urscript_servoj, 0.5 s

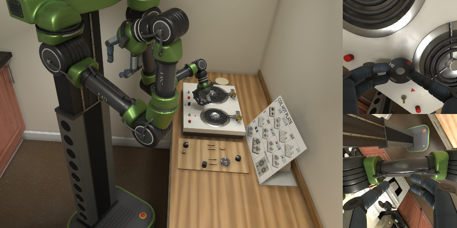R joints -1 61 119 -1 112 1, 303 -214 1597, -47 -1 -88, 88 0 -47, 40, tips 0 -29 145, 12 28 146, -12 28 146. L joints 74 3 93 39 -98 90, 256 586 968, -2 1 -100, 93 -36 -2, 36, tips 0 27 129, 12 -27 131, -12 -26 131. Torso joints 825. Base. Camera 830 -824 2049, -38 69 -62, 85 52 6
servoj([-0.0205, 1.0702, 2.0693, -0.0137, 1.9602, 0.0099]) # right
rq_move(174) # right
set_thumb([0.000, -0.029, 0.145]) # right
set_index([0.012, 0.028, 0.146]) # right
set_middle([-0.012, 0.028, 0.146]) # right
servoj([1.2907, 0.0569, 1.6200, 0.6853, -1.7070, 1.5641]) # left
rq_move(181) # left
set_thumb([0.000, 0.027, 0.129]) # left
set_index([0.012, -0.027, 0.131]) # left
set_middle([-0.012, -0.026, 0.131]) # left
set_torso([0.825])
set_base([0.000, 0.000, 0.0000])

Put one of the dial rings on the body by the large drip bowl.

servoj([-0.0205, 1.0701, 2.0681, -0.0133, 1.9614, 0.0102]) # right
servoj([1.5976, 0.2694, 1.3465, 0.6440, -1.8472, 1.2910]) # left
rq_move(211) # left
set_thumb([0.000, 0.022, 0.127]) # left
set_index([0.012, -0.022, 0.130]) # left
set_middle([-0.012, -0.022, 0.130]) # left
set_base([0.000, 0.000, 0.0003])
